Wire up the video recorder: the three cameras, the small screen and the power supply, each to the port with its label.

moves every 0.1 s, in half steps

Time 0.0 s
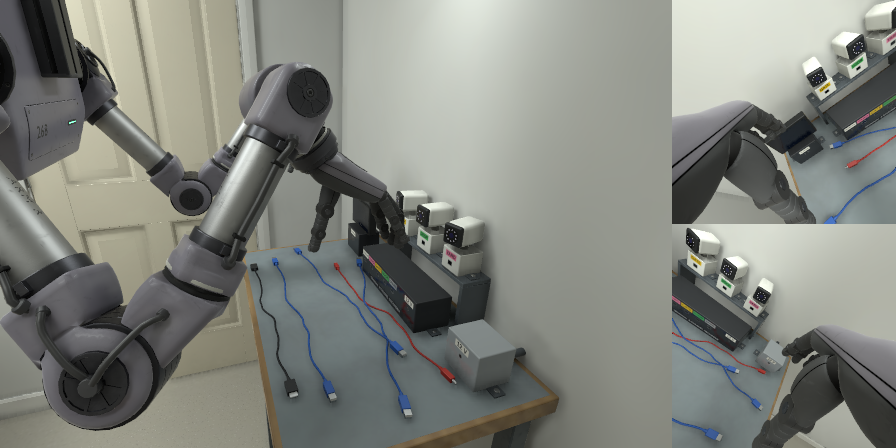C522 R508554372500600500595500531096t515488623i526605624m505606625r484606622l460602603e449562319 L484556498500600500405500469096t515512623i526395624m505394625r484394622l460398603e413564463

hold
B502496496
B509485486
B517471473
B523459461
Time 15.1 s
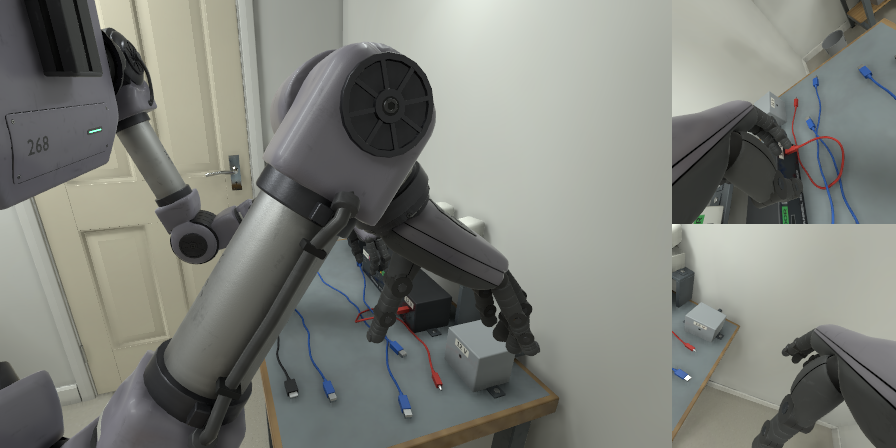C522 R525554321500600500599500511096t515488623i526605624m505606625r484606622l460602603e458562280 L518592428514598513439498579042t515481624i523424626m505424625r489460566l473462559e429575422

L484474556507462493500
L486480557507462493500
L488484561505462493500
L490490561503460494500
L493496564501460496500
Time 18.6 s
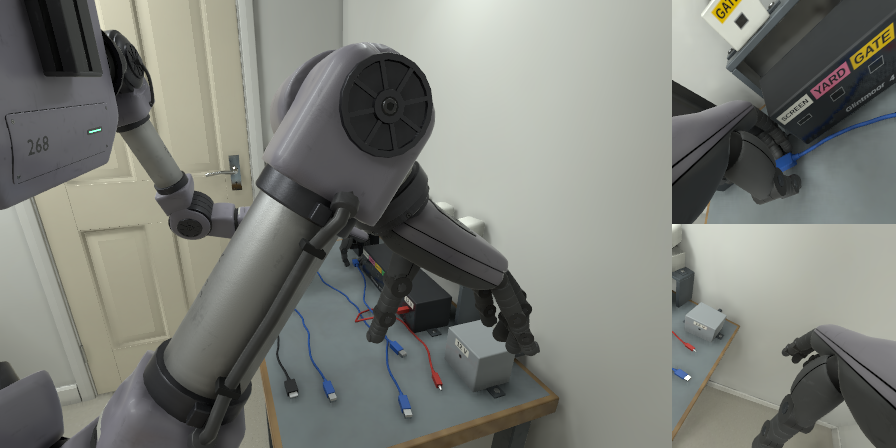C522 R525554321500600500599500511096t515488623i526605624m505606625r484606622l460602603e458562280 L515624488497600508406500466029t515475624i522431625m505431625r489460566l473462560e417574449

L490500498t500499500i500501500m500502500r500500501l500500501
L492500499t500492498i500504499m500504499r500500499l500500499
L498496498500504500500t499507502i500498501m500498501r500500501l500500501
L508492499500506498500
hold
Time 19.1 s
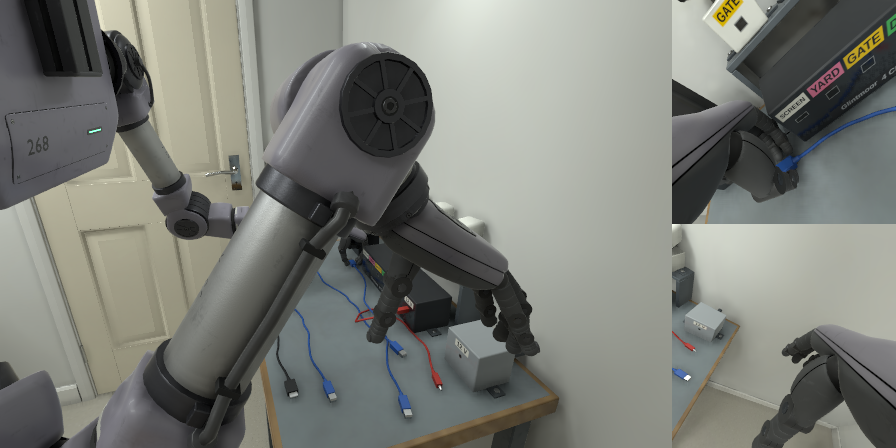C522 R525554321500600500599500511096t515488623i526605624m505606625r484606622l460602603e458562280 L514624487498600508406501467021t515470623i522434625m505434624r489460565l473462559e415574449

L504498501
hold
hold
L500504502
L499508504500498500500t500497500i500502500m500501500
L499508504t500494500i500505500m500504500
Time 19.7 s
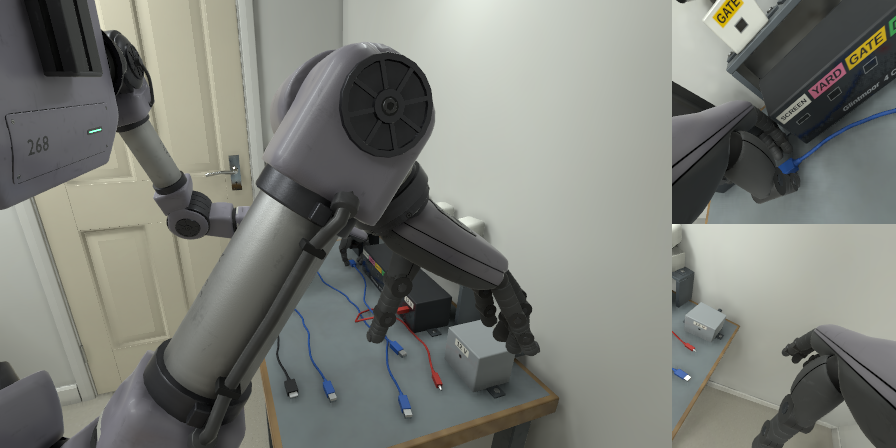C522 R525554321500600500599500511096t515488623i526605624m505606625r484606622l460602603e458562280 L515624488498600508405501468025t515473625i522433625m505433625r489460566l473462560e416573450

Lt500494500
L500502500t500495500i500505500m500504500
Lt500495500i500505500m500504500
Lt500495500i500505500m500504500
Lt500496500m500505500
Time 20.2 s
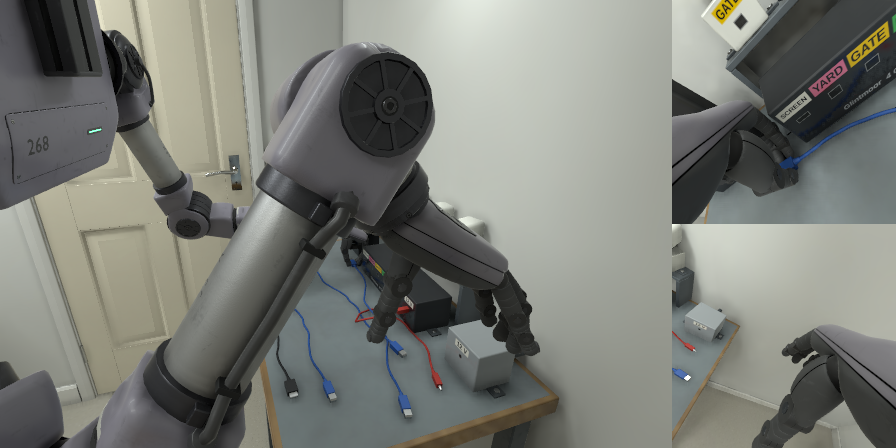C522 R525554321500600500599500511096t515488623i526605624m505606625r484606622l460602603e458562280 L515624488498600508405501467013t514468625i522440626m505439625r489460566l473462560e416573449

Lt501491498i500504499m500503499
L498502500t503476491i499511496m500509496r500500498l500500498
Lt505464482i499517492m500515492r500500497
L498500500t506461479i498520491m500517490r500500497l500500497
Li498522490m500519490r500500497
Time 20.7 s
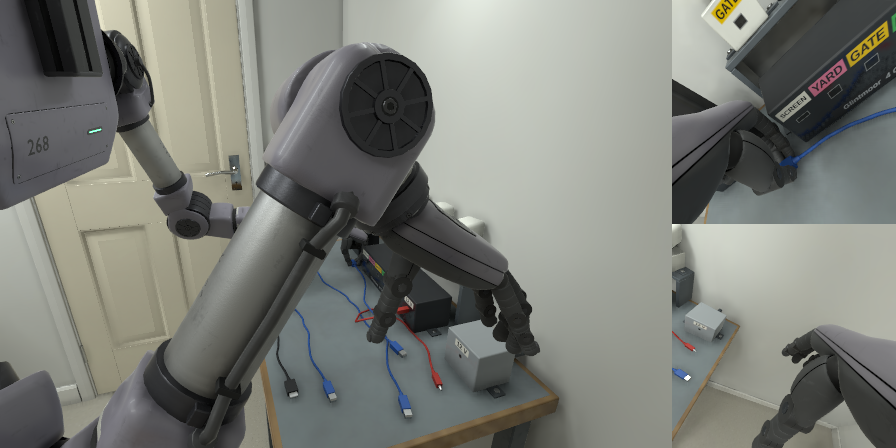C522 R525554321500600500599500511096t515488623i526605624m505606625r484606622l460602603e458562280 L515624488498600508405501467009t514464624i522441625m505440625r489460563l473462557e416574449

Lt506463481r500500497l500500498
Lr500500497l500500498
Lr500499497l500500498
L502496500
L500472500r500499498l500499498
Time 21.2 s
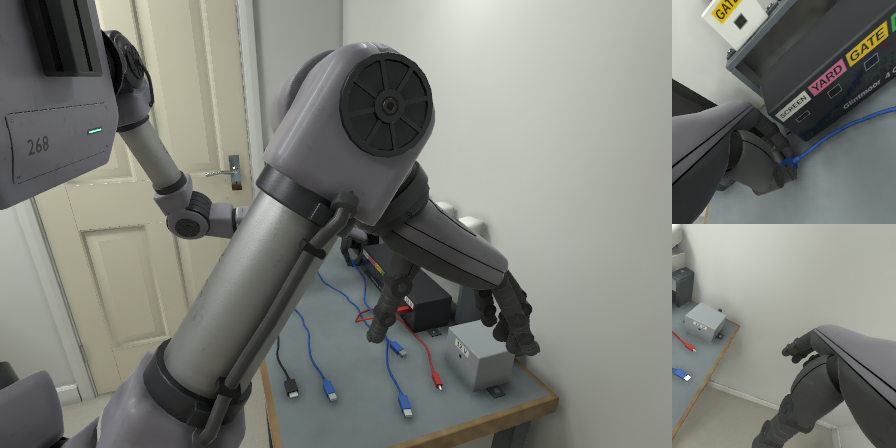C522 R525554321500600500599500511096t515488623i526605624m505606625r484606622l460602603e458562280 L514624488498600508406501467009t514464624i522441625m505440625r488459559l473462555e416574450

L499446496500502500500
L489428484500512500500r500499498l500499498
L479424468500524500500
L471434457500534500500
L468450450498538500500r500499499l500499499
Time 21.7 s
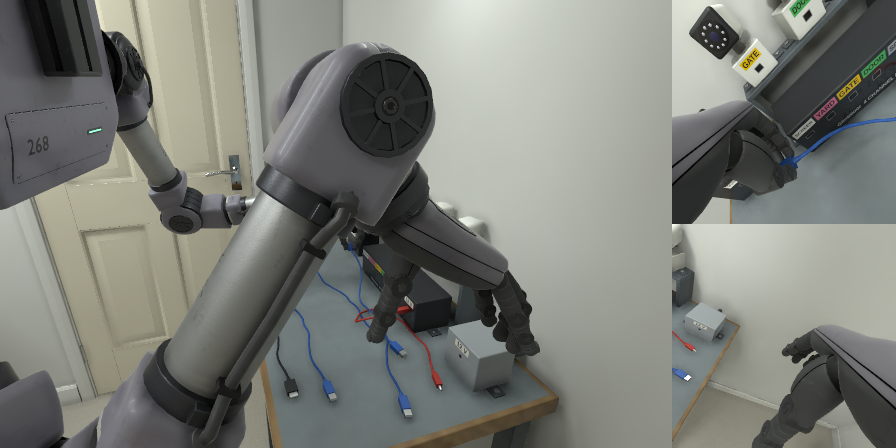C522 R525554321500600500599500511096t515488623i526605624m505606625r484606622l460602603e458562280 L512609483500600509402502478009t514464624i522441625m505440625r488458556l473461552e409572455

L465458445498540500500
L464460447498542500500
L466462448498542500500
L470466448498542500500
L476472449498542500500
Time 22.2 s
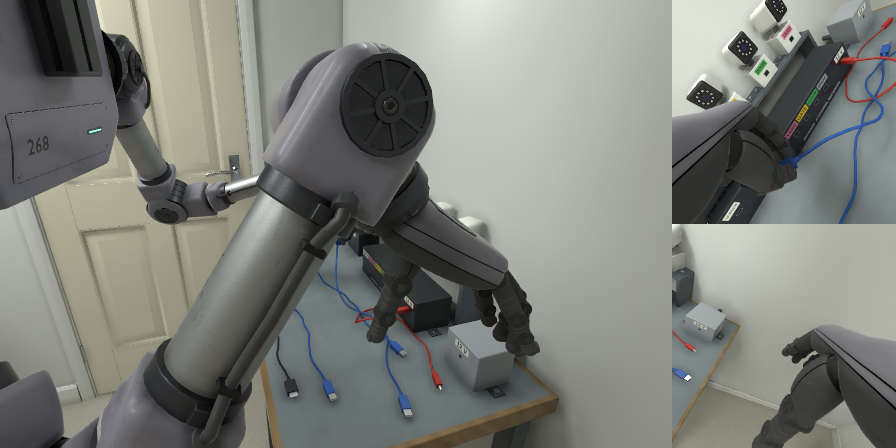C522 R525554321500600500599500511096t515488623i526605624m505606625r484606622l460602603e458562280 L503598470504600509401502514009t514464624i522441625m505440625r488457555l472460551e399569462

L482478450498542500500
L488488453498542500500
L491496456498540500500
L499502459498540500500
L505508460498540500500
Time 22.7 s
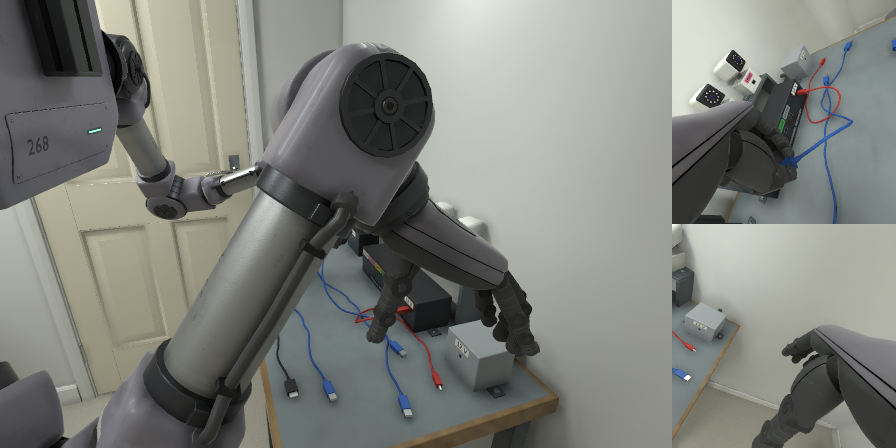C522 R525554321500600500599500511096t515488623i526605624m505606625r484606622l460602603e458562280 L499595457507600506414503551009t514464624i522441625m505440625r488457555l472460551e398567465

L511518461498542500500
L515526462498540500500
L522532465498540500500
L526536466498542500500
L528540468500540500500
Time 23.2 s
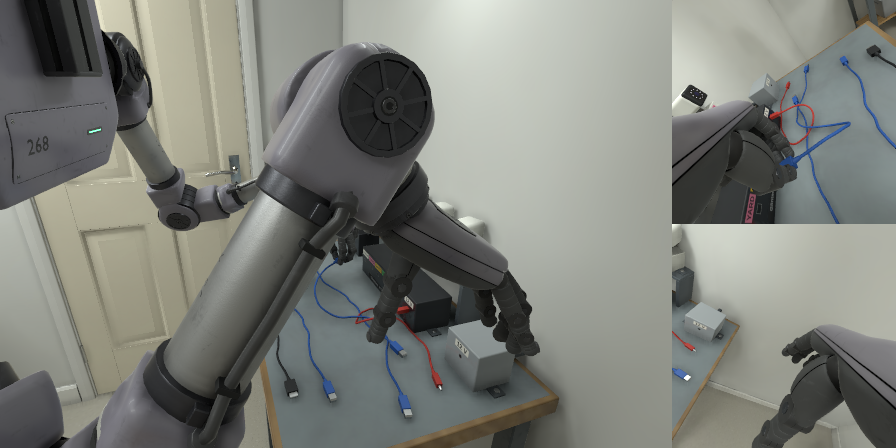C522 R525554321500600500599500511096t515488623i526605624m505606625r484606622l460602603e458562280 L504602447509600502439504579009t514464624i522441625m505440625r488457555l472460551e409572456

L528540468500540500500
L531542471500538498500
L539540476498538498500
L545532487500528500500
L551524498500516500500
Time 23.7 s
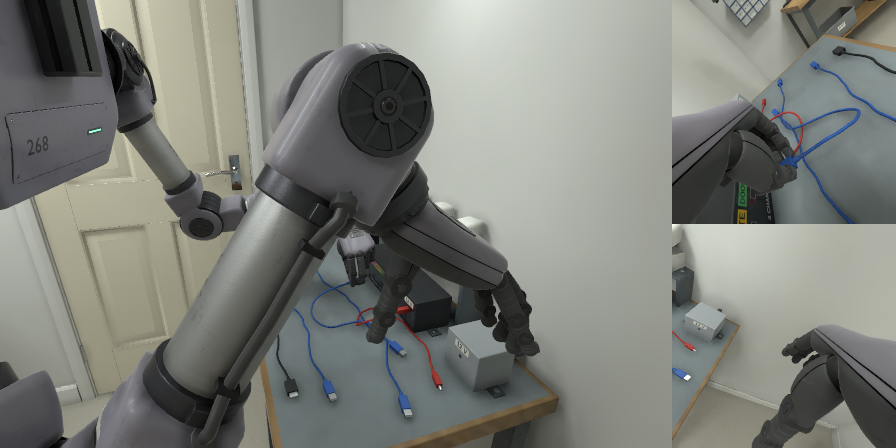C522 R525554321500600500599500511096t515488623i526605624m505606625r484606622l460602603e458563280 L513612440510600498468505595009t514464624i522441625m505440625r488457555l472460551e427572445

L547516508500506500500
L537512510
L521506508
hold
hold
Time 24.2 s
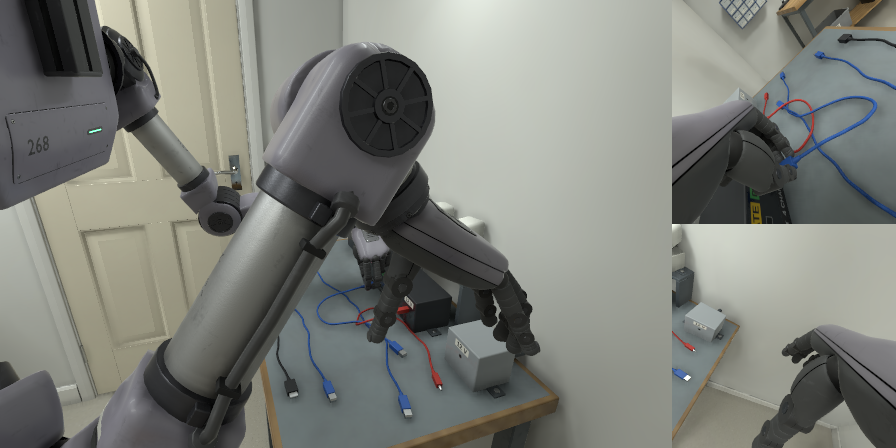C522 R525554321500600500599500511096t515488623i526605624m505606625r484606622l460602603e458562280 L521615442509600497470505595009t514464624i522441625m505440625r488457555l472460551e436569444

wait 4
L500500502
hold
hold
hold
L508498501502498500500
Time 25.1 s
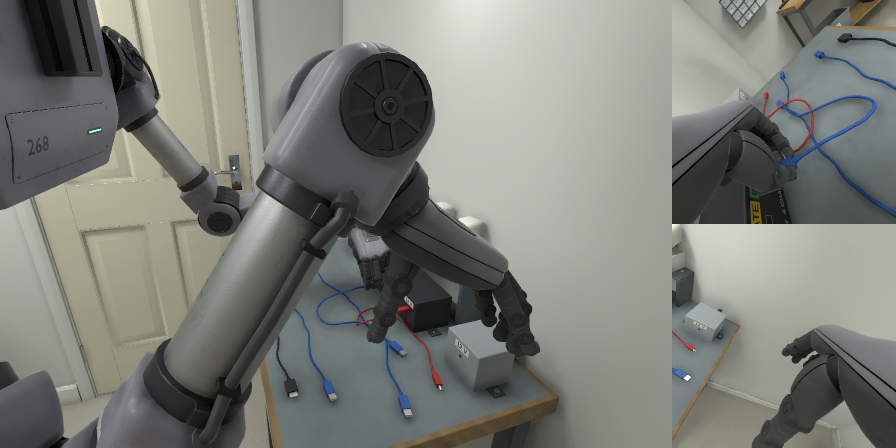C522 R525554321500600500599500511096t515488623i526605624m505606625r484606622l460602603e458562280 L521615442509600498470505595009t514464624i522441625m505440625r488457555l472460551e436569444

L514498502502496502500
L516498503502496502500
L512500502
L510500502
L508500501
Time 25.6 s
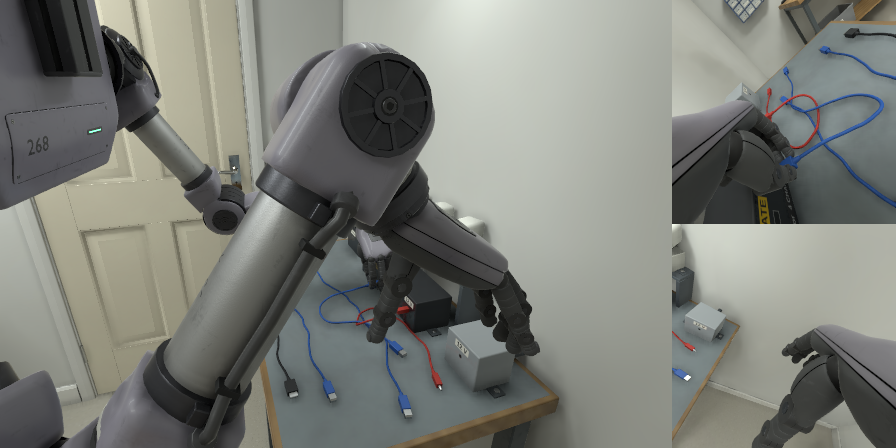C522 R525554321500600500599500511096t515488623i526605624m505606625r484606622l460602603e458562280 L524615443508600499468504595009t514464624i522441625m505440625r488457555l472460551e439568443

L506500503
L503500505
L503498507
L503498509
L505498505
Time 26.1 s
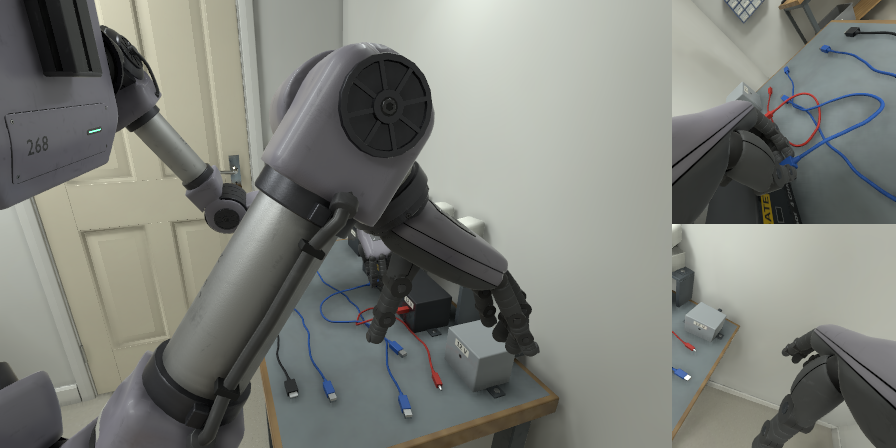C522 R525554321500600500599500511096t515488623i526605624m505606625r484606622l460602603e458562280 L524614444508600499468504595009t514464624i521441625m505440625r488457555l472460551e440567444

L504500501
hold
hold
hold
L506498501502498498500
L508496501m500520489
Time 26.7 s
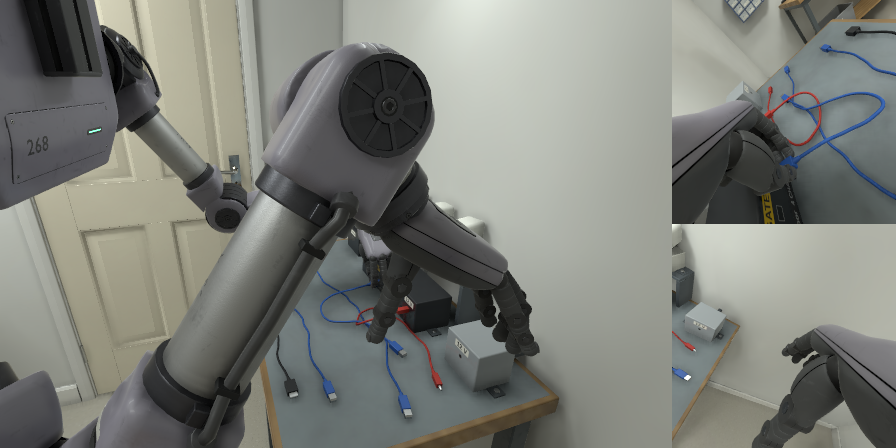C522 R525554321500600500599500511096t515488623i526605624m505606625r484606622l460602603e458562280 L525615444508600499468503595009t514464624i521441625m505440625r488457555l472460551e440567444

L510498502502498498500
L511498504
L511500504
L511500506
L511498508
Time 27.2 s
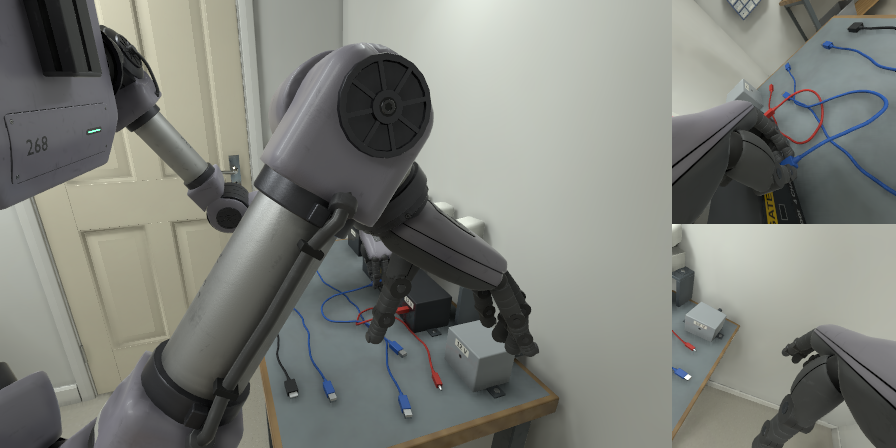C522 R525554321500600500599500511096t515488623i526605624m505606625r484606622l460602603e458562280 L526615444508600500467503594009t515464624i522441625m505441625r488457555l472460551e442566443

L512494510
L514492511
L517492509
L519494509503498496500
L518496511
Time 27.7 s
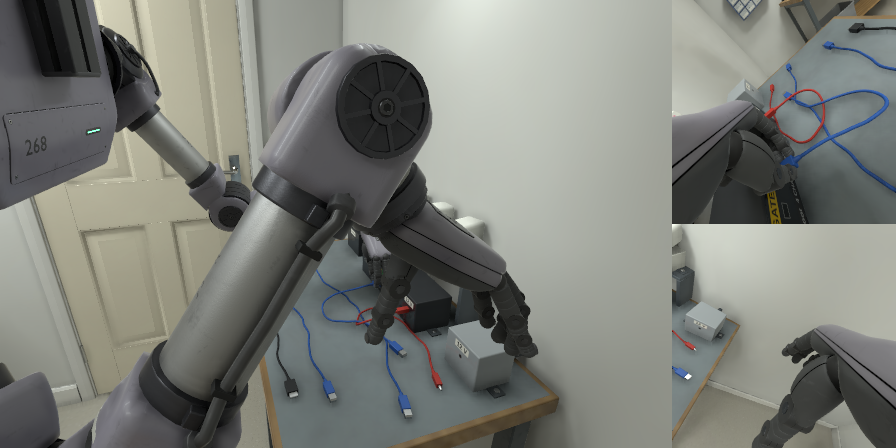C522 R525554321500600500599500511096t515488623i526605624m505606625r484606622l460602603e458562280 L527615445508600500467503595009t515464624i522441625m505440625r488457555l472460551e443566443

L516496511
hold
hold
L505496505
L498498500t505464482i498523490
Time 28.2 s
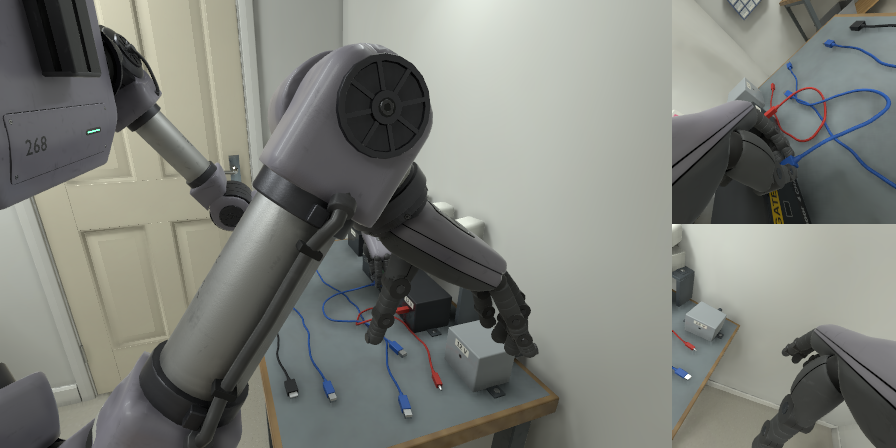C522 R525554321500600500599500511096t515488623i526605624m505606625r484606622l460602603e458562280 L527615445508600500467503595009t515464624i522441625m505440625r488457555l472460551e443566443

L496500499
L496500499t504472488i499517493m500515492
L498500500t501490497i500506498m500505498
L502500500t501500500i500499500m500499500
Lt501500500
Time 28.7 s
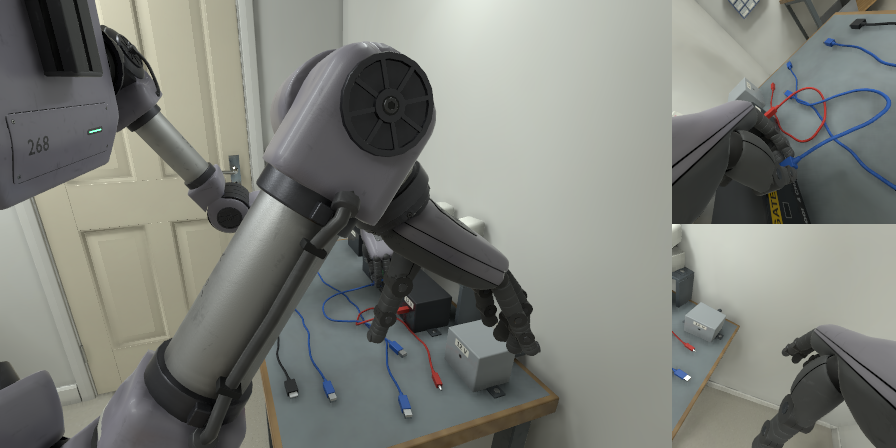C522 R525554321500600500599500511096t515488623i526605624m505606625r484606622l460602603e458562280 L527615444510600501467502594011t514466625i522440626m505440625r488457555l472460551e442566443

L500496500t500500499i500499500m500499500
L492482499i500499500
L482464497t500502500i500497500m500498500
L457452489500498500500t500507500i501494500m500494500r500501503l500501502
L436450485500494502500t500508500i501493500m500493500r500502506l500501504
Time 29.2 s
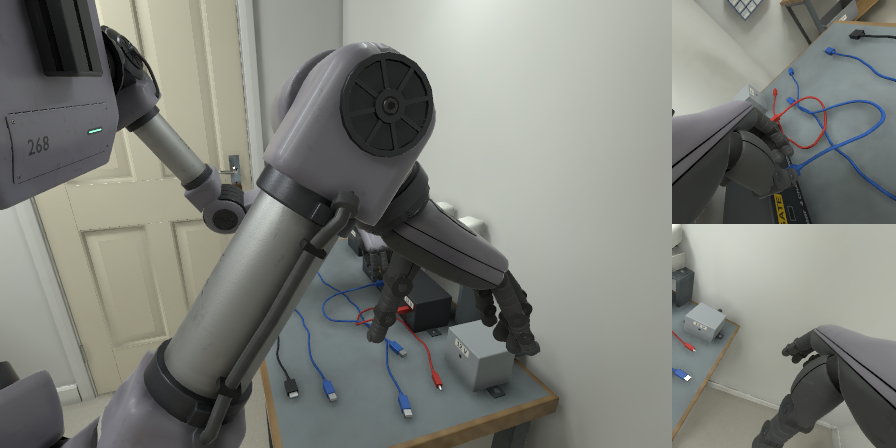C522 R526554321500600500599500511096t515488623i526605624m505606625r484606622l460602603e458562280 L523608443510599501466502594018t515469624i522436626m505436625r488457556l472461552e437568444

L430462496500482502500i500496500r500502507l501502505
L441476512498470500500t501500500i500501500m500501500r500502506l500501505
L456488523498464500500t501502500i500499500m500499500r500501504l500501504
L465496527500462502500m500499500r500500503
L473498528500462502500t500502500
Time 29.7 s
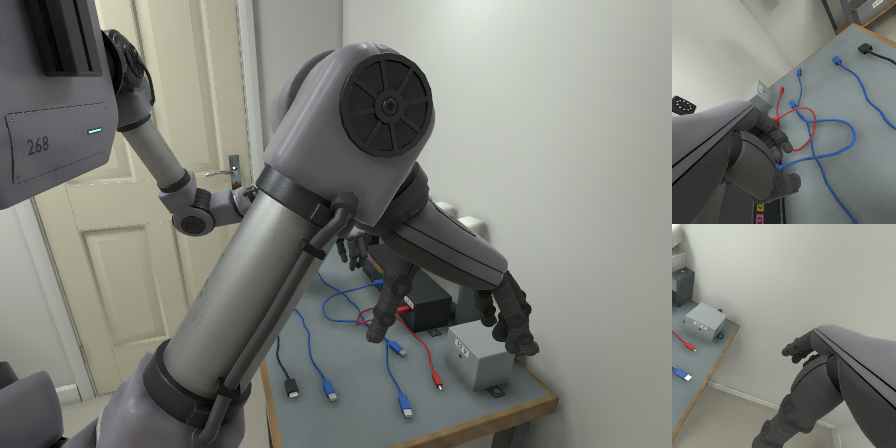C522 R525554321500600500599500511096t515488623i526605624m505606625r484606622l460602603e458562280 L510602446509600503447502585027t515474624i522432626m505432625r489460565l473463558e417572452

L475500528500460500500r500500501l500500501
L475500530500462500500
L475500528500462500500
L475498528500462500500
L475498526500462500500
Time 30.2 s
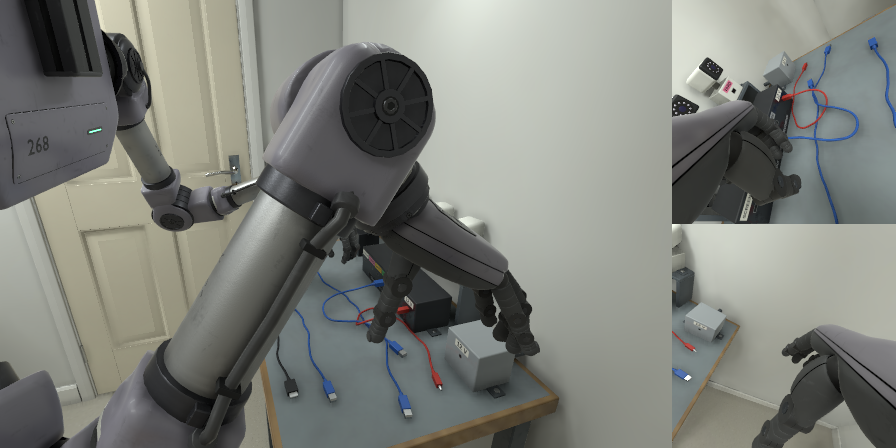C522 R525554321500600500599500511096t515488623i526605624m505606625r484606622l460602603e458562280 L503602453507600506421502561030t515476624i522431626m505431625r489460566l473463560e403571457

L475498528500462500500
L475500528500462500500
L475500530500462500500
L475500530500462500500
L475498530502460500500
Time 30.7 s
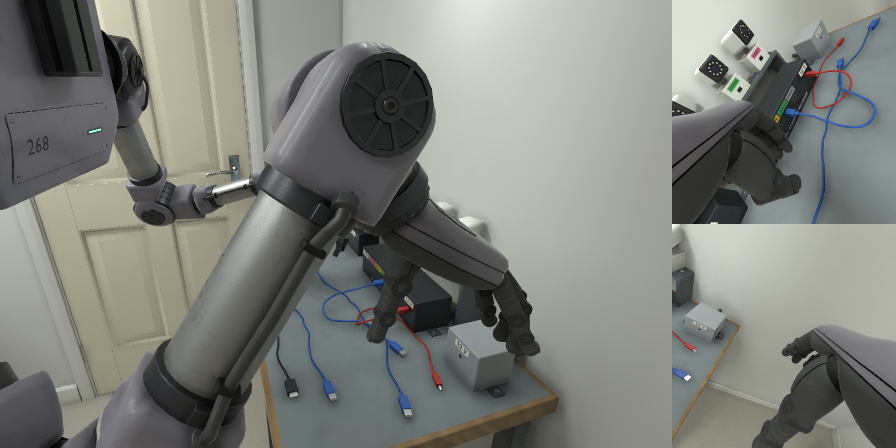C522 R525554321500600500599500511096t515488623i526605624m505606625r484606622l460602603e458562280 L496601462504600507404502527030t515476624i522431626m505431625r489460566l473463560e392569461

L475500526502462500500
L475500526500462500500
L477500527500466500500
L482500521500472502500
L487500514500482502500
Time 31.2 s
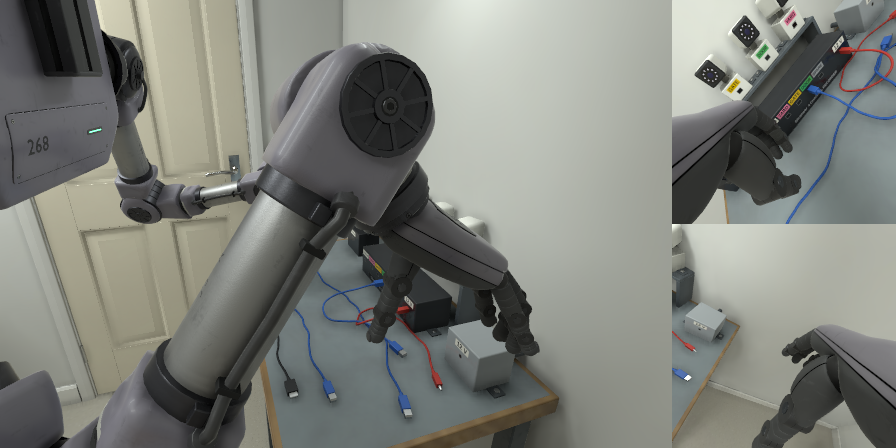C522 R525554321500600500599500511096t515488623i526605624m505606625r484606622l460602603e458562280 L490601468502600508400502498030t515476624i522431626m505431625r489460566l473463560e385568461

L493500507502490500500
hold
L500500498500500500500
hold
hold
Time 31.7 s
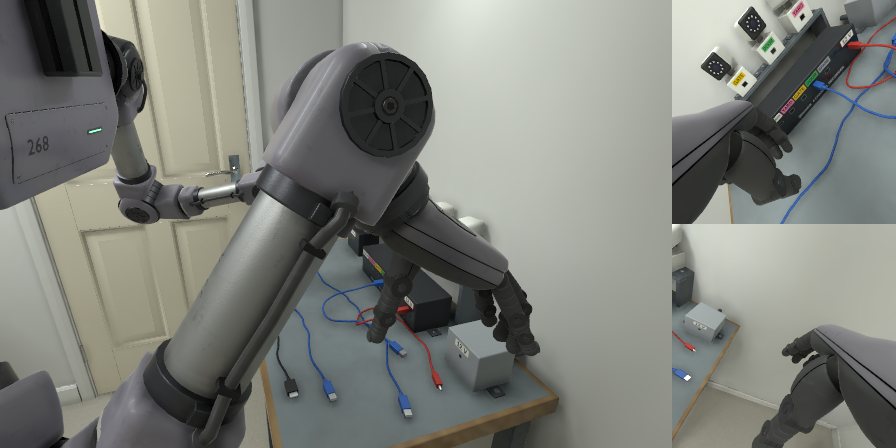C522 R525554321500600500599500511096t515488623i526605624m505606625r484606622l460602603e458562280 L489601469501600509400502492030t515476624i522431626m505431625r489460566l473463560e384568460

B500501500
B500509500
B499524500
B499540499
B500552499
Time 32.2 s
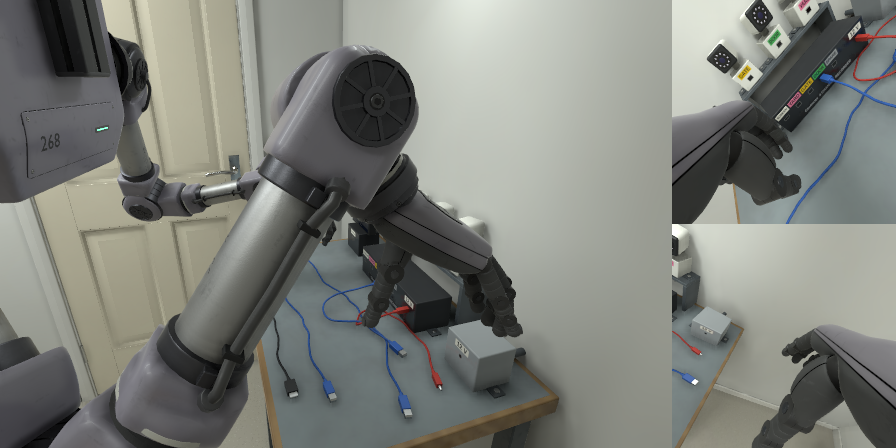C522 R524554329500600500599500511096t515488623i526605624m505606625r484606622l460602603e456562288 L488601477501600509400502492030t515476624i522431626m505431625r489460566l473463560e383568469

B500555499
B500552499
B499542499
B500525500
L501502494
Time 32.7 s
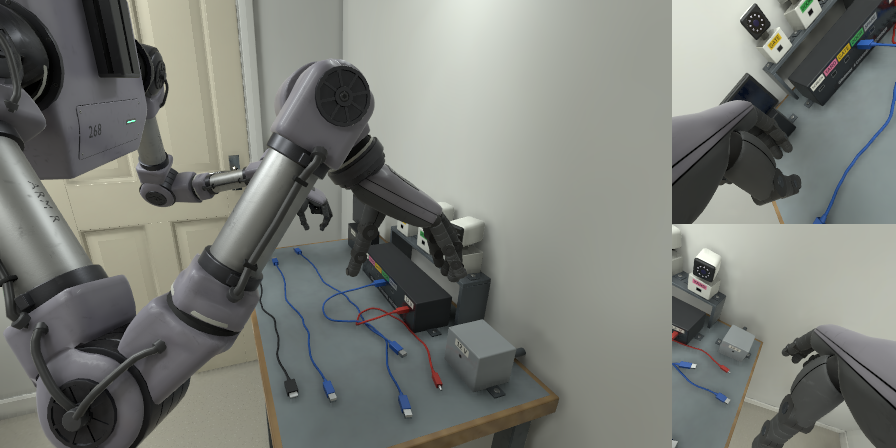C522 R521554352500600500599500511096t515488623i526605624m505606625r484606622l460602603e453562312 L485601500501600509400502492030t515476624i522431626m505431625r489460566l473463560e381568492

hold
hold
hold
hold
hold
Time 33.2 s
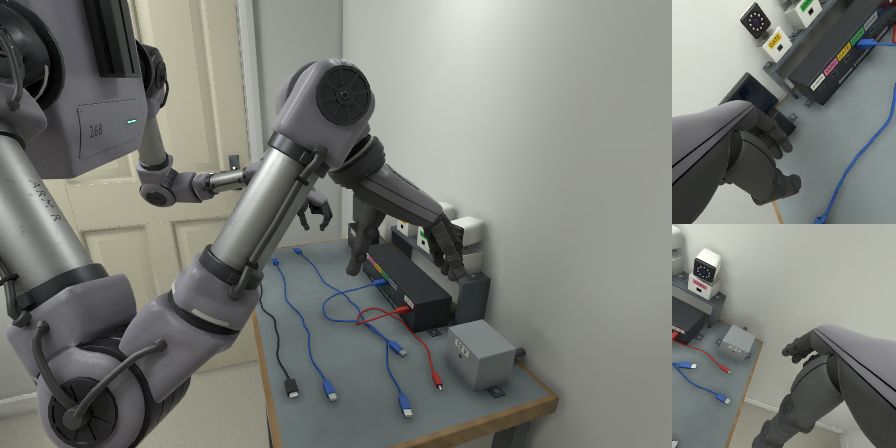C522 R521554352500600500599500511096t515488623i526605624m505606625r484606622l460602603e454562311 L485601501501600509400502492030t515476624i522431626m505431625r489460566l473463560e381568492

L491504507500490500500t500499500i500501500m500501500
L480510513500480500500
L469516517500472500500
L464518520500468500500
L464518522500466500500
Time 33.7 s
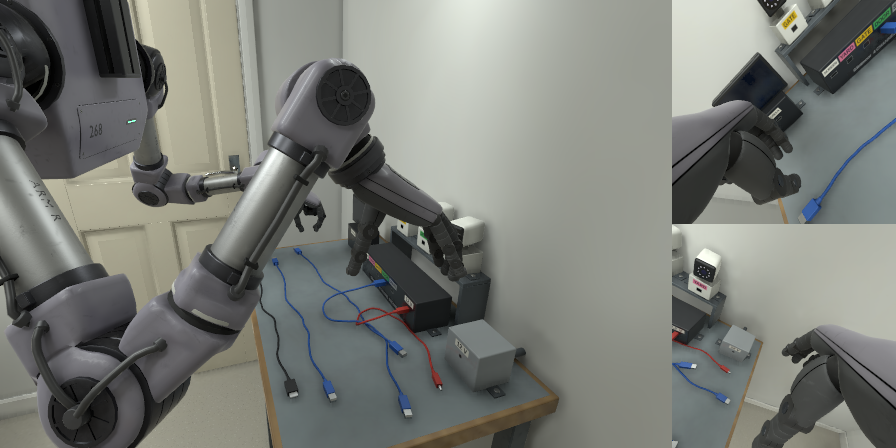C522 R521554352500600500599500511096t515488623i526605624m505606625r484606622l460602603e454562312 L480604504499600508403502474028t515475624i522432626m505432625r489460566l473463560e376567491

L466520523502464500500
L468526521502466500500
L471532517500472500500
L482534511500484500500
L493532503500494500500
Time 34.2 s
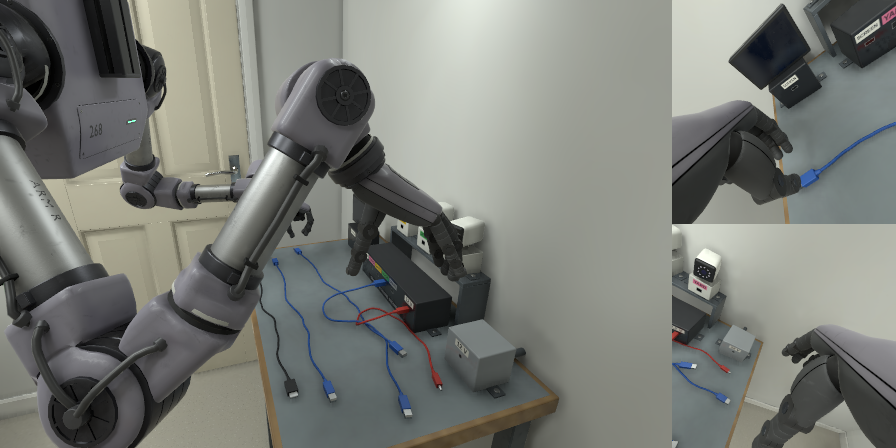C522 R521554352500600500599500511096t515488623i526605624m505606625r484606622l460602603e454562312 L472611509497600508413502451028t515475624i522432626m505432625r489460566l473463560e371568487

L500520500
hold
hold
hold
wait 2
L502500498
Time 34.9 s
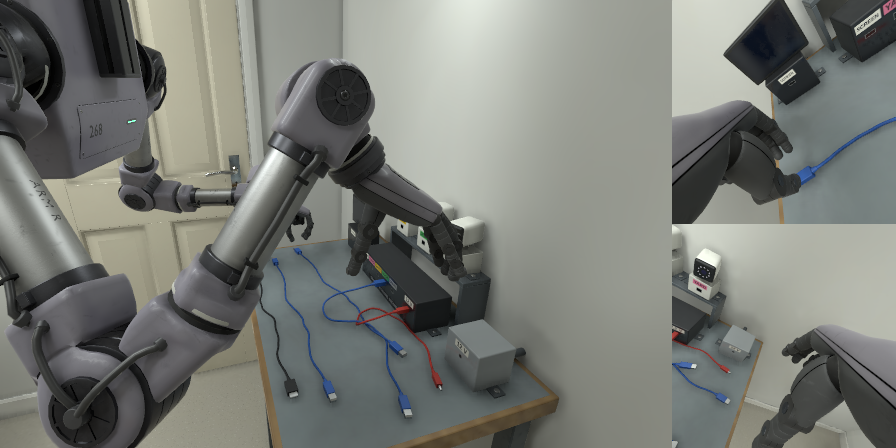C522 R521554352500600500599500511096t515488623i526605624m505606625r484606622l460602603e454562312 L472613509497600508413502450028t515475624i522432626m505432625r489460566l473463560e371569485

hold
hold
hold
L498520500
L498540500
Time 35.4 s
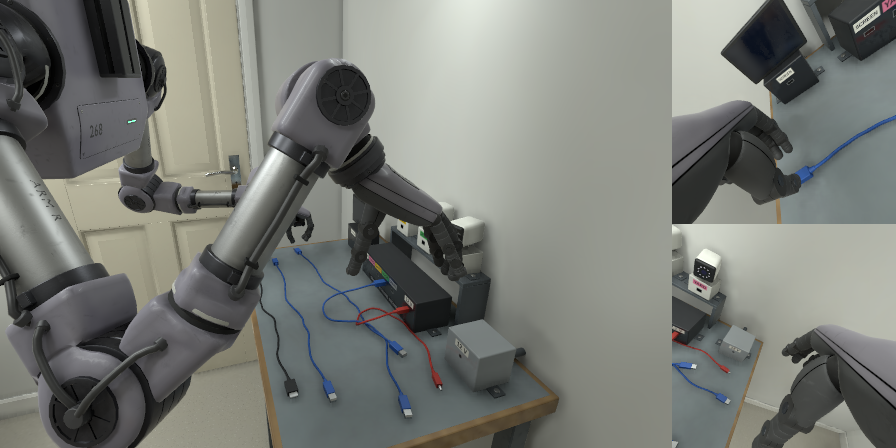C522 R521554352500600500599500511096t515488623i526605624m505606625r484606622l460602603e454562312 L472616509497600508413502450028t515475624i522432626m505432625r489460566l473463560e371569484

L498546500
L500538500
L500528502
L500520500t500499500i500504500m500502500
L500512500t500496500i499507500m500505500
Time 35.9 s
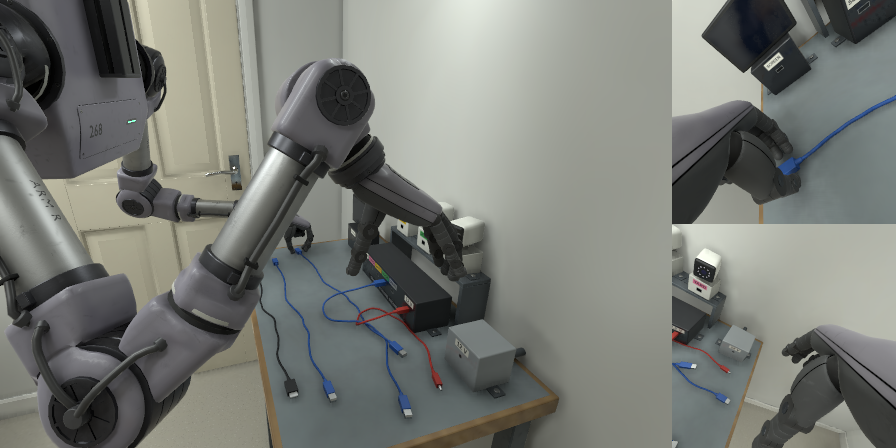C522 R521554352500600500599500511096t515488623i526605624m505606625r484606622l460602603e454562312 L472624509497600508413502450026t515474624i522434626m505433625r489460566l473463560e372571479

L500506500t500496500i499507499m500505500
Lt500496500i499507499m500505500
Lt500496500i499506500m500505500
Lt500496500m500505500
Lt500501500i500501500m500505500
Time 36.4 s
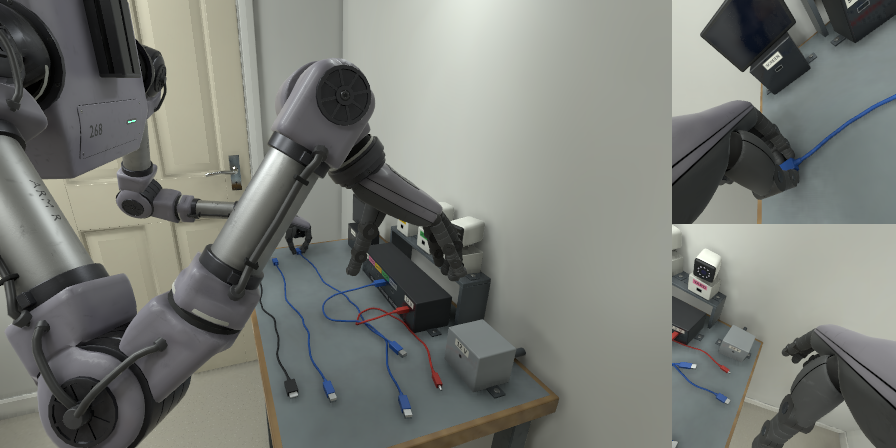C522 R521554352500600500599500511096t515488623i526605624m505606625r484606622l460602603e454562312 L472624509497600508413502450013t515469625i521442626m505441626r489460566l473463560e372571479

Li500500499m500506500
Lt500491498i499506498m500504498
L500500500t502475491i499513495m500508494r500500497l500500498
Lt504463483i498519492m500514491
L500498500t505462481i498520491m500516491r500500497l500500497
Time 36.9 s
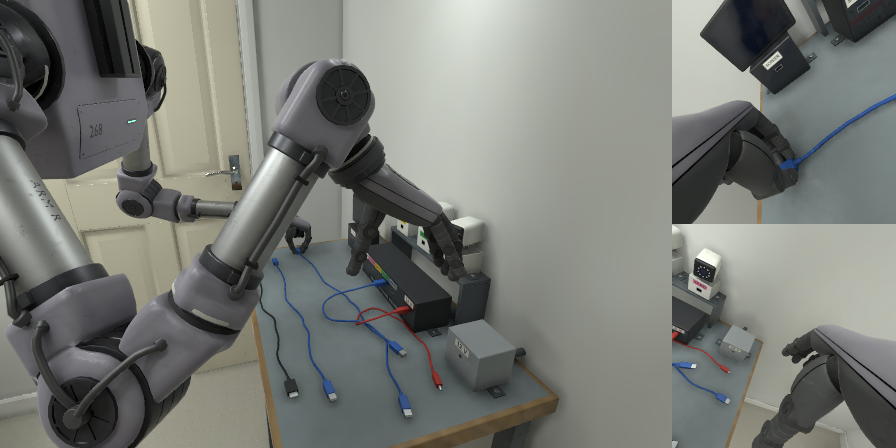C522 R521554352500600500599500511096t515488623i526605624m505606625r484606622l460602603e454562312 L472624509497600508413502450009t515468624i521444625m505443625r489460564l473463558e372571479

Lt505463482i498521491r500500497
Ll500500498
Li498522490r500500497l500500498
L500496500r500499497l500500498
L502474498
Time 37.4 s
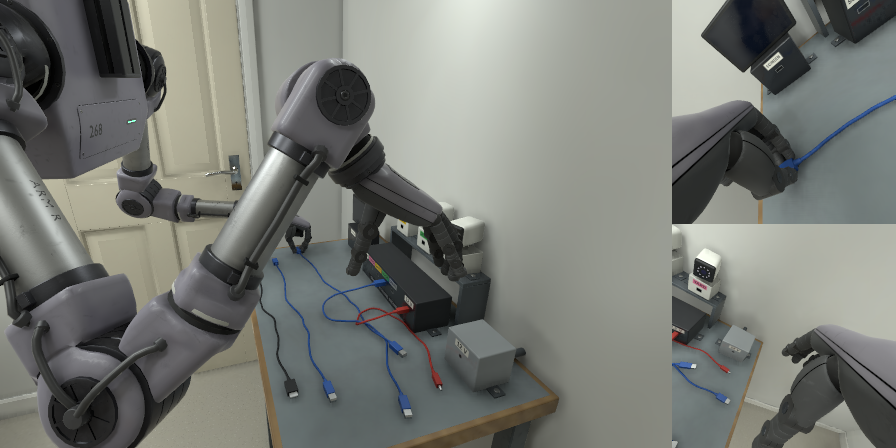C522 R521554352500600500599500511096t515488623i526605624m505606625r484606622l460602603e454562312 L472623509497600508413502450009t514467624i521444626m505443625r488459559l473463555e372571479

L505450495500504500500t506464482r500499498l500499498
L517446485500516500500
L529460470500530500500r500499498l500499498
L539486460500536500500
L540504456500540500500
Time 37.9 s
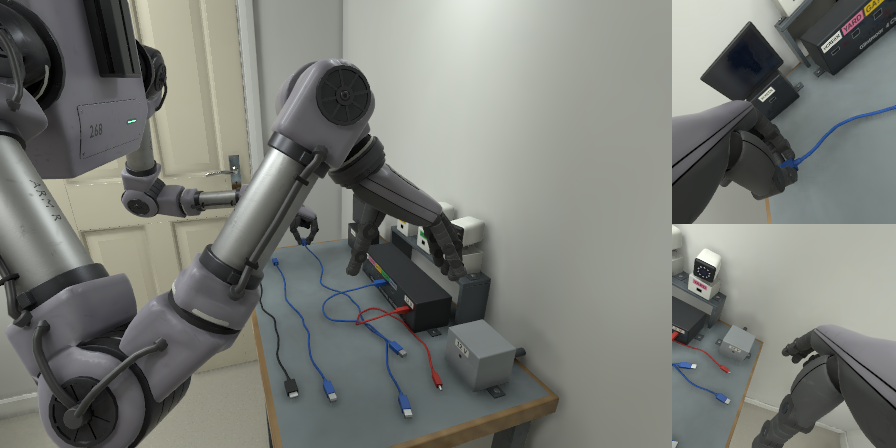C522 R521554352500600500599500511096t515488623i526605624m505606625r484606622l460602603e454562312 L478614502499600509405502469009t514467624i521444626m505443625r488458556l473461552e374572481

L540514454498540500500r500499499l500499499
L542516456498542500500
L542516456498542498500
L540514458500540498500
L536512457500540498500
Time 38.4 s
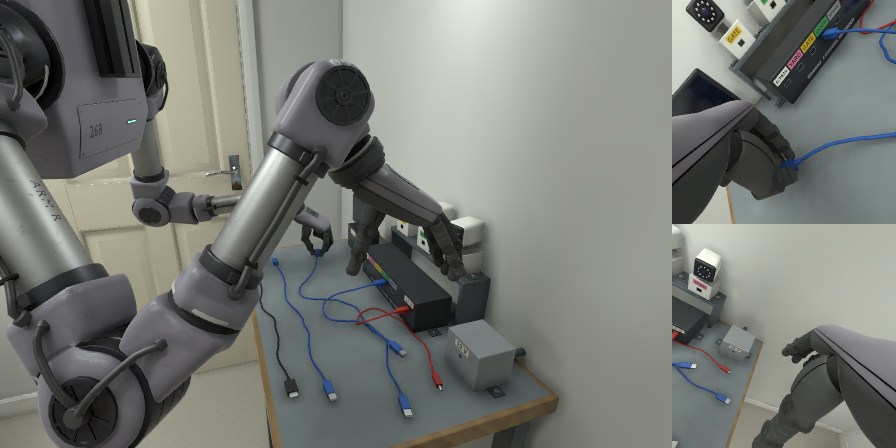C522 R521554352500600500599500511096t515488623i526605624m505606625r484606622l460602603e454562312 L488618492503600508400503502009t515467624i521444626m505443625r488457555l472461551e383576475

L536508455498540500500
L532506455498540500500
L532502455498542500500
L528502454500540500500
L528498454500540498500
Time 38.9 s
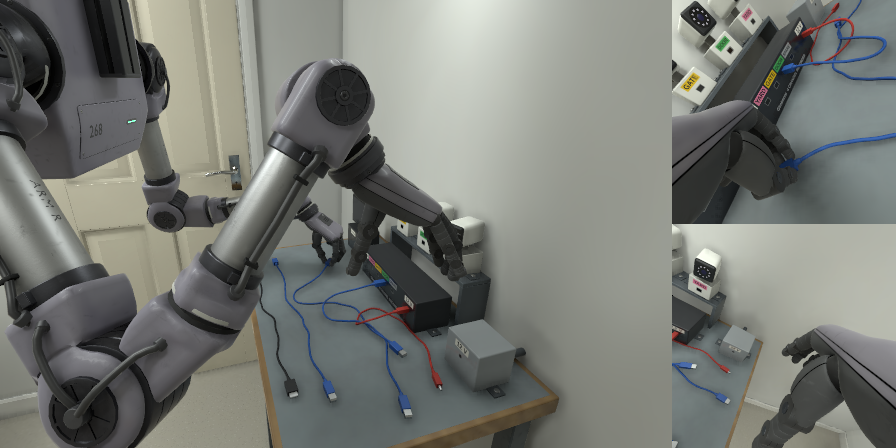C522 R521554352500600500599500511096t515488623i526605624m505606625r484606622l460602603e454562312 L497619480506600507407503538009t514467624i521444626m505443625r488457555l472461551e394578471

L524496453498540498500
L522494453498540500500
L520490453500540500500
L519488450500540500500
L517486450498540500500t507464483i498523489l500499500
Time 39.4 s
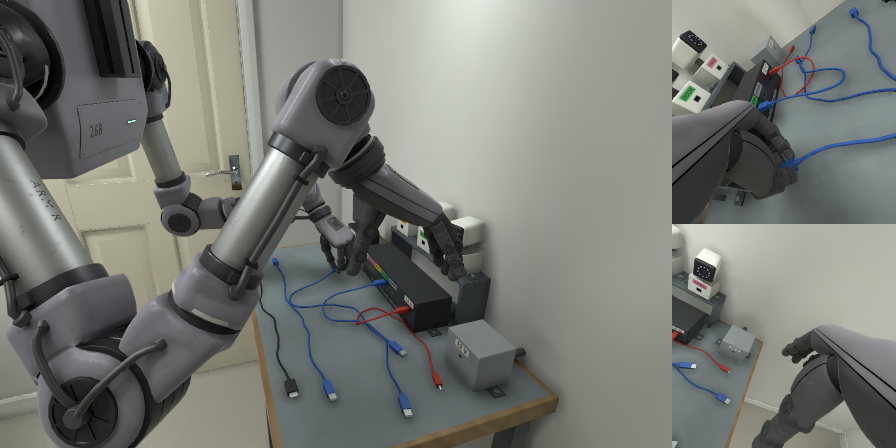C522 R521554352500600500599500511096t515488623i526605624m505606625r484606622l460602603e454562312 L503617466509600504430504571009t515467624i521444626m505443625r488457555l472461551e405579466

L517486450498540500500
L517484450498540500500
L517484450500540500500
L518486452500540500500
L525488458498536500500
